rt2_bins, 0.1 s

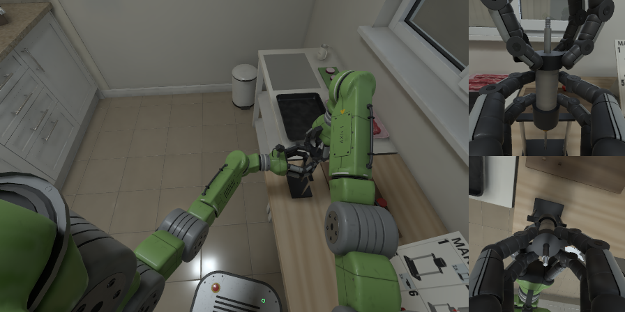R 559 -156 251, 1 0 -100, -84 -54 -1, 22, tips 18 -20 147, 18 18 147, -18 18 147, -18 -19 146. L 558 -153 200, 28 -96 0, -96 -28 0, 26, tips 18 21 146, 18 -22 146, -18 -21 146, -18 21 146. Base. Camera 103 16 818, 55 13 -82, 22 -97 0

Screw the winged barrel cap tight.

0 128 128 127 128 128 85 253 128 136 123 128 118 120 128 118 120 128 138 120 128 128 128 128 128 128 233 128 128 128 128 128 128 128 128 128 128 128 128 128 128 128
